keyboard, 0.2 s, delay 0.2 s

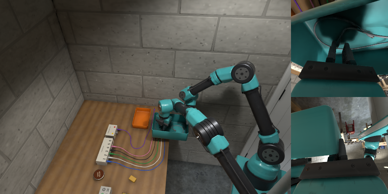R 267 1081 893, -10 77 -63, 99 1 -15, 3. L 95 1110 886, -4 100 -6, 84 0 -54, 20. Camera 2021, -2 68 73, 100 2 0

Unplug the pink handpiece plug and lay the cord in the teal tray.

R> x2 L> a12 r38 s1 e1
